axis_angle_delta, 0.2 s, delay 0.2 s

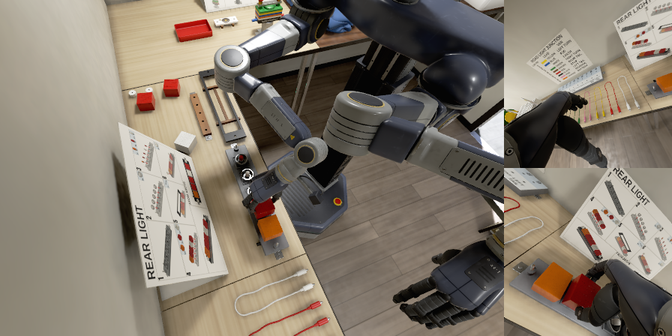R 472 91 79, 0 0 -100, 96 -29 0, 52, tips 15 14 124, 23 81 125, 6 81 125, -10 43 56, -22 42 51. L 401 439 299, 0 0 -100, -100 0 0, 96, tips 15 12 123, 21 -106 124, 4 -106 125, -13 -107 122, -28 -104 102. Base. Camera 693 272 792, -33 -36 -87, -79 61 4

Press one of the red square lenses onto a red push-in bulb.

right position: 0.1 -0.2 -0.1; rotation: 0.57 -0.28 0.77 0.1; gripper: 3.8; thumb: 0.1 3.0 -0.7; index: -0.1 -1.6 -0.2; middle: 0.0 -1.5 -0.3; ring: 0.0 0.0 0.0; little: 0.1 -0.1 0.1
left position: 0.0 0.0 0.0; rotation: 0.99 0.15 -0.04 0.1
base: 0.0 0.0 0.0
